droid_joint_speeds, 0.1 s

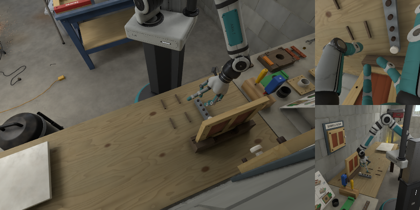R joints -70 43 105 -31 50 31, 311 410 168, 31 -33 -89, 48 86 -15, 39, tips 0 -28 147, 111 -36 131, 16 23 146, -17 22 146, -113 -37 129. Torso joints 812. Base. Camera 805 416 906, -43 -26 -86, -41 91 -7

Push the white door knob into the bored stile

[0.30, 0.20, -0.22, 0.91, -0.47, 0.34, 0.75, 0.000, 0.000, 0.000, 0.000, 0.000, 0.000, 0.000, 0.000, 0.000, 0.000, 0.000, 0.000, 0.000, 0.000, 0.000, 0.000, 0.000, 0.000, 0.00]
